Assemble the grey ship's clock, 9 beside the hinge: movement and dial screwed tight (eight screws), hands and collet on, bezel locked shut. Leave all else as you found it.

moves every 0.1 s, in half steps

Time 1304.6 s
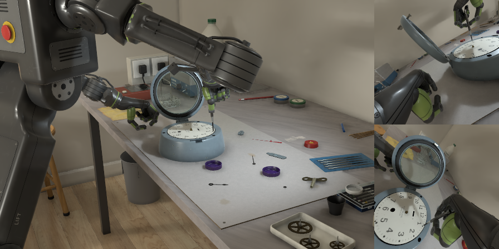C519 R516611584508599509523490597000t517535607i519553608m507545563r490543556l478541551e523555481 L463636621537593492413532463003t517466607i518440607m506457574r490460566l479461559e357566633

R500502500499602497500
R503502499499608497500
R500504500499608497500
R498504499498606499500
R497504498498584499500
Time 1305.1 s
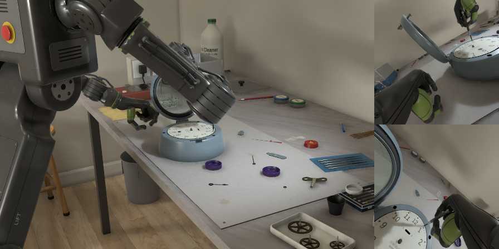C519 R517611584512599500593489535000t517535607i519553608m507545563r490543556l478541551e511578500 L463636621537593492413532463003t517466607i518440607m506457574r490460566l479461559e357566634

R495502497497540498500
R498502496
hold
hold
hold
hold
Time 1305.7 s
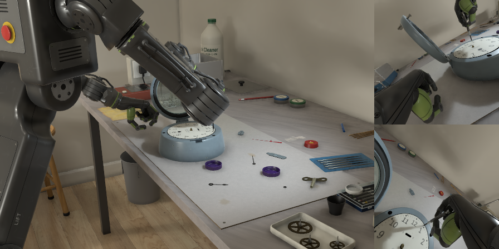C519 R517611584513599498596488525000t517535607i519553608m507545563r490543556l478541551e508580506 L463636621537593492413532463003t517466607i518440607m506457574r490460566l479461559e357566633

R498498496499500502500
R499494494502492501500
R502492497502454501500e531468451
R501492498501414503500e551442413
R499494497501396503500e553424403
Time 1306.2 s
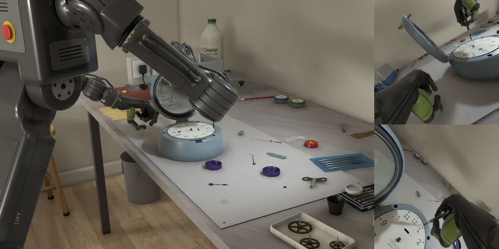C519 R517610584512599502583488555000t517535607i519553608m507545563r490543556l478541551e513574495 L463636621537593492413532463003t517466607i518440607m506457574r490460566l479461559e357566633

R497498498499394502500
R497496498499396502500
R497496501501400503500e538410461
R499494502503414502500e538410487
R502492501503432502500e531426504
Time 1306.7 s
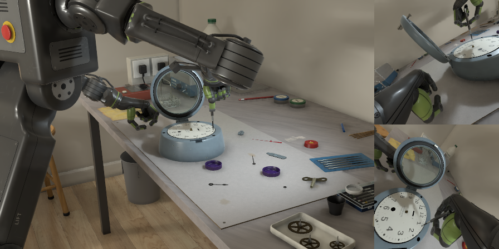C519 R516610584505599510506490599000t517535607i519553608m507545563r490543556l478541551e524552481 L463636621537593492413532463003t517466607i518440607m506457574r490460566l479461559e357566633

R500496500502442501500e522448514
R500496500502444501500
R500496500502442501500
R497496501500440500500
R497496501500438500500
